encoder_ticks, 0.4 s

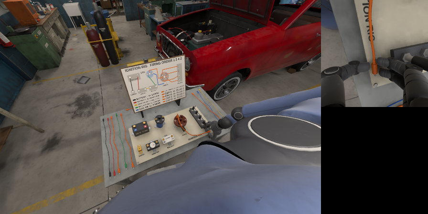R joints 58 96 -118 123 -21 -27 113, 310 -591 839, 20 1 -98, 94 -28 19, 17, tips 0 -22 156, 15 13 160, -15 22 160. Torso joints 917. Base. Camera 118 -41 1726, 56 -26 -79, -43 -90 0
2706,3137,706,3447,1812,1740,3334,17,0,-22,156,15,13,160,-15,22,160,917,0,0,2048

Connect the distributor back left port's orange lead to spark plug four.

2706,3132,706,3441,1815,1744,3332,10,0,-19,158,15,7,160,-15,22,160,916,0,0,2048
